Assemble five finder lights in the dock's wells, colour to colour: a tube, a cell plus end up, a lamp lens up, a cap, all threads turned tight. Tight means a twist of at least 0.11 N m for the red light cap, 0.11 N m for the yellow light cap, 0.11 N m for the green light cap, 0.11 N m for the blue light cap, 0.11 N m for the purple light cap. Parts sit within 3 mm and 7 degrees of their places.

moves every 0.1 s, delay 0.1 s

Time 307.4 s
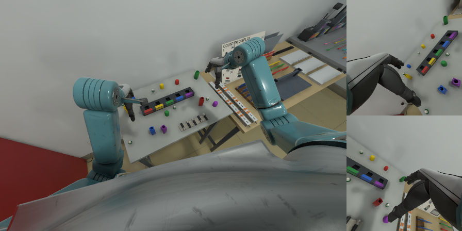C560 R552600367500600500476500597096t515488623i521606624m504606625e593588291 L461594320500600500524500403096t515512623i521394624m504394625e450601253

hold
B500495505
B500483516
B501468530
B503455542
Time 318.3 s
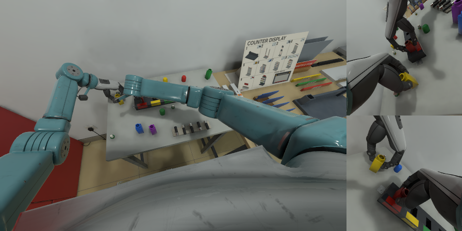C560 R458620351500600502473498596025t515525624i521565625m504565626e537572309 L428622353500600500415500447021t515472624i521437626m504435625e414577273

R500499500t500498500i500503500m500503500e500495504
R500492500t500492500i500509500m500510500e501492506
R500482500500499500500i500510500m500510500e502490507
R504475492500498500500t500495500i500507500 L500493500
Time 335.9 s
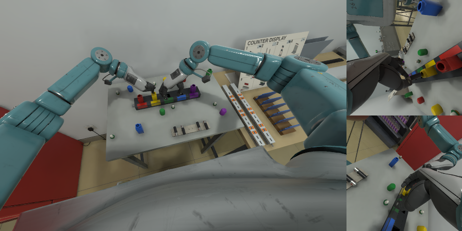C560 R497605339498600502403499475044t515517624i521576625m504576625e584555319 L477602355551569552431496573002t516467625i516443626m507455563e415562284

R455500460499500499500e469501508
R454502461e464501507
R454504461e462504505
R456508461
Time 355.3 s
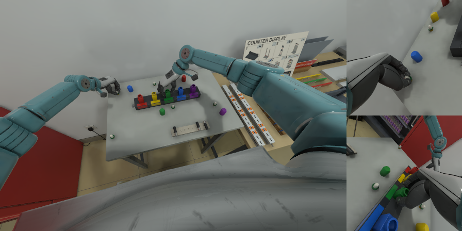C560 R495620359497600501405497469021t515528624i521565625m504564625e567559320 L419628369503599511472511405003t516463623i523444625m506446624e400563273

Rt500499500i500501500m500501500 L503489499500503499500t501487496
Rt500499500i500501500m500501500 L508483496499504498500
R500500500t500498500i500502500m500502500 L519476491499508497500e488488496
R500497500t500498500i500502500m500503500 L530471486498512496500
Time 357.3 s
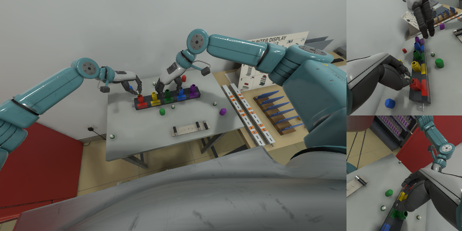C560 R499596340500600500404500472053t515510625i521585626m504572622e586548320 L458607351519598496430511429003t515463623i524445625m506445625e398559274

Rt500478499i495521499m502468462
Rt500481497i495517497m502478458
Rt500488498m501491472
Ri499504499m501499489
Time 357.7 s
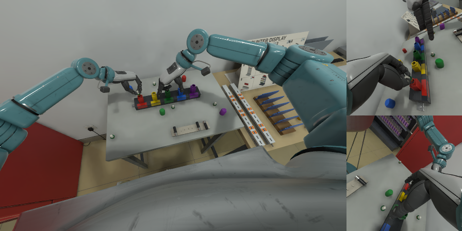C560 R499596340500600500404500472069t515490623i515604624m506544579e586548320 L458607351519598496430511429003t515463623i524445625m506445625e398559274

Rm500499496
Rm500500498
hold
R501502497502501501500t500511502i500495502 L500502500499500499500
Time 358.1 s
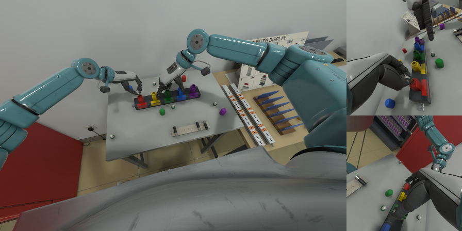C560 R499596340500600500404500472072t515488623i515606624m506544575e586548320 L458607351519598496430511429003t515463623i524445625m506445625e398559274

R502506491506501502500t500517502i500489502 L501504500497501499500
R505511482509501502500t500515501i500489501 L502506500
R506516474511501503500t500511500i500488500 L501505500498500500500
R507520468512501503500t500510500i500489500 L500504500
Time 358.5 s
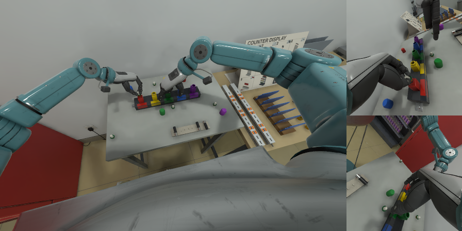C560 R501602332497599514403500474046t515506625i515590625m506544575e593550316 L458609351520598492430509429003t515463623i524445625m506445625e399560275

R508522465512501503500t500513500i500488500 L499503502
R508523464512501503500t500512500i500488500 L500502501504500504500
R508523464512501504500t500510500i500489500 L503502497511500511500
R507523465512501504500t500508500i500489500 L504504495512500511500
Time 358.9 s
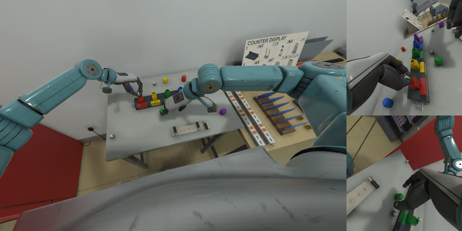C560 R504611317492595531403500476025t515520625i515575626m506544575e601556310 L458610351511599501429509430003t515463623i524445625m506445625e398559274

R508524466512501503500t500502499i500496499m500500499 L503507496507500506500
R507524469512501503500i500498500 L501511499
R506524473511501503500t500500499i500499500 L500514499e501502500
R504520479510501502500t500507499i500493499m500500499 L500516499
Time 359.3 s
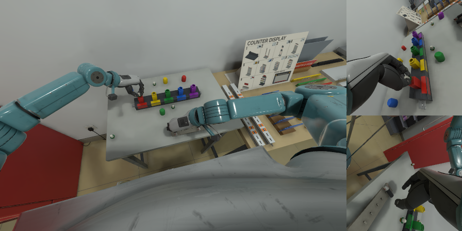C560 R506620306489589544403500477021t515522624i516572625m506544574e606567300 L459612351508599506429510431003t515463623i524445625m506445624e397559274

R503516487508501502500t500500501i500498500m500500501e503516485 L499515499
R501510494505501501500t500500501i500499500m500500501e502509492 L499515499
R500505499t500506499i500493499m500500499
R500501501501500500500t500503500i500498500m501500500 L499511499
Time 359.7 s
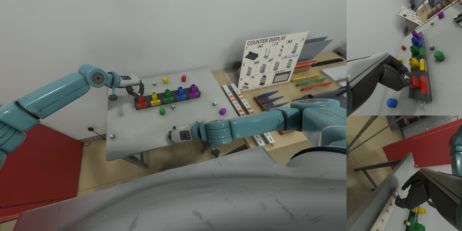C560 R507624302489585551402500478016t515525624i516567625m506544574e606572296 L459612351508599506429510431003t515463623i524445625m506446624e397559274

Rt500499500i500502500m500500501 L499504499
R500500502m500500501 L499501499
Rt500498500
L500501499
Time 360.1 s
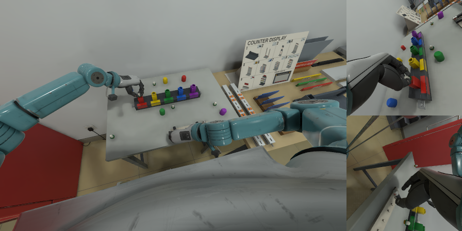C560 R507624302488585552402500478017t515524624i516569625m506544574e607572295 L459612351508600505429509431003t515463623i524445625m506445624e397558274

Lt501487496m500507497
L500501500
R499501500t500503500i499499500
R498506500t500505500i499497500
R497512499500499500500
R498513499t500504500i500496500
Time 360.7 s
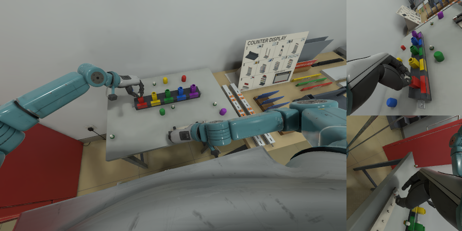C560 R507626302488585552402500478013t515528624i515568625m506544574e606573295 L459612351508600505429509431003t515463623i524445625m506445624e397558274

R499510500t500503500i500496500
R500505500t500503500i500496500
Rt500503500i501496500
Rt500504500i500496500
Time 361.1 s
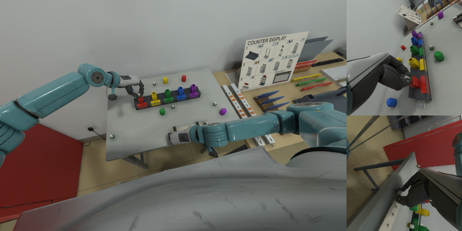C560 R506629302488585552403500477007t515531624i515563625m506544574e605574294 L459612351508600505429509431003t515463623i524445625m506445624e397558274

R500501500t500504500i500496500
Rt500504500i500496500
Rt500499500i500499500
Rt501505498i501494498m500500499
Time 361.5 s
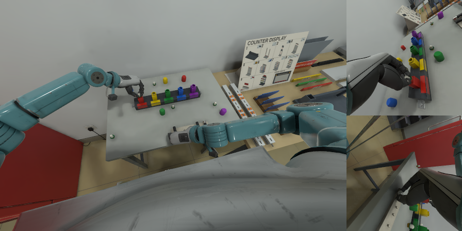C560 R506629302488585552403500477003t515534625i515561626m506544574e605574294 L459612351508600505429509431003t515463623i524445625m506445624e397558274

Rt501512496i502488496m500500497
Rt502516494i503485494
Rm500500497
Ri503485494m500500497
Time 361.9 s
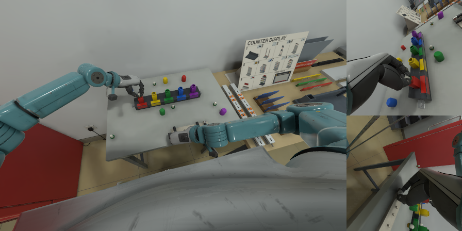C560 R506629302488585552403500477000t515536623i516559625m507544571e605574294 L459612351508600505429509431003t515463623i524445625m506445624e397558274

Ri502485495m500500497
Rm500500497
Rt502514496m500500497 Li498506498
hold
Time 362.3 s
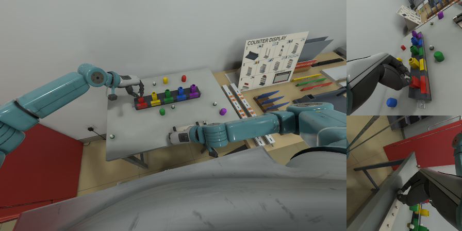C560 R506629302488585552403500477000t515536623i516559625m507544568e605574294 L459612351508600505429509431003t515463623i524445625m506445624e397558274

R501496502498502499500m500500497 Lt500493498i499503499m500504498
R501487505494506499500 L500501500500501500500t500501500i500501500m500501500
R504478517487512499500t501512496i502488496m500500497 Li500499500m500499500
R509473533479520498500t501507498i501493498m500501498 Lt500501500i500498500m500498500
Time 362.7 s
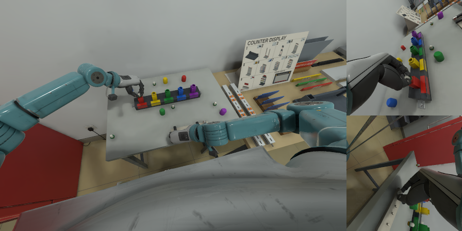C560 R507624305493589544401499486001t515536624i516559625m507544564e605572297 L459612351508600505428509431005t515465624i524444625m506444625e397558274

R513470546474525499500t501506498i501494498 Lt500502500m500497500
R516471552473526501500 L500500500t500503500i500497500m500497500
R518473554473525504500 L501494500500501500500t500510500i500490499m500488500
R519475555474525507500i501494498 L503485500500502500500i500488500m500486501
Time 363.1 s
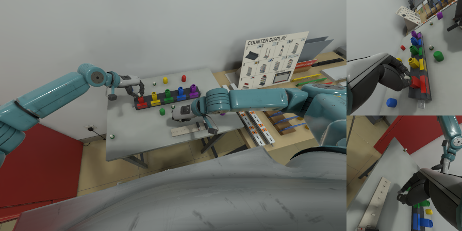C560 R514613324502600509402500522002t515535624i516559625m507545563e608559303 L459611350508600505428509432014t515469624i524439625m506439624e397558274

R520476556475525509500 L514482498500506500500i500492501m500491501
R521478556476525511500 L532489495501512500500m500498501
R522481556477525514500 L548498493501516500500
R523485556477526517500 L553506492501516500500t500500501i500501500
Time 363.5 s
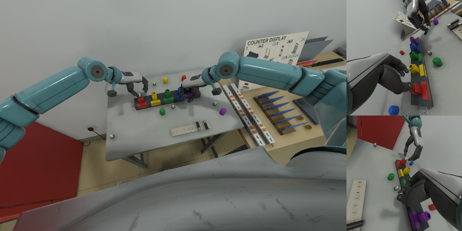C560 R521604344486597479415499552002t516535624i516559625m507545563e610554304 L468606349508600505420510441029t515475624i524431626m506431625e402557278

R523490554478526519500 L553512492500516500500m500501500e532507518
R522496549480527521500t500507498i501493498 L552516492500515500500e535508517
R518503538485524519500t500509497i501491497 L549520493501515500500e537510513
R512509523490518515500t501510497i502490497 L545525493501514499500
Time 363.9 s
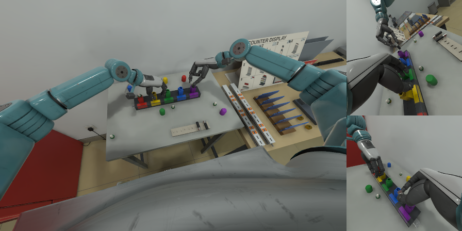C560 R529600365450578464440499580002t515535624i516559625m507545563e608557304 L490612345509600503409509460028t515475625i524432626m506432626e416561285

R505510510494511509500t501512496i502488496 L533526495501512499500
Rt501507498i501493498 L519523497501509500500
Rt501506498i501494498 L508515499501505500500
Ri501494498 L502507500
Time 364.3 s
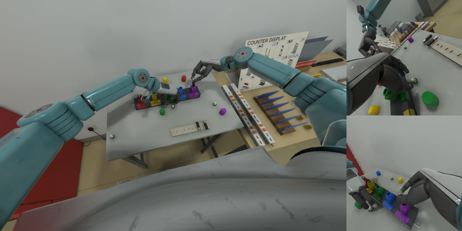C560 R531603369437569466452499587002t515535624i516559625m507545563e608560302 L502622344510599503403510476028t515475625i524432626m506432625e427566286

hold
hold
R501502500 L500506500t500496500i500504500m500503500
R502503500500500499500 L500513500t500494500i500506500m500505500
